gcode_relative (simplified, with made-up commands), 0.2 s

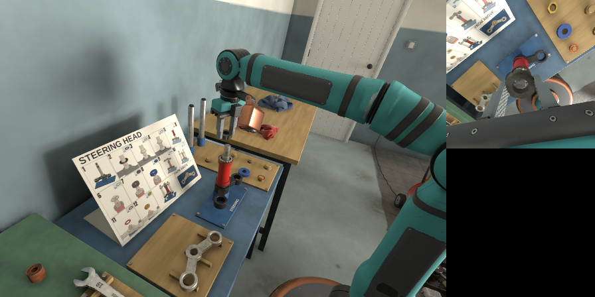R 615 100 287, 1 0 -100, -2 -100 0, 44. Camera 124 575 642, 61 -59 -52, -64 -76 11

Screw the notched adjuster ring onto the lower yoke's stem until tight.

G91 G1 X-8.2 Y1.6 Z-4.7 A-0.1 B0.2 C0.4 S33.5
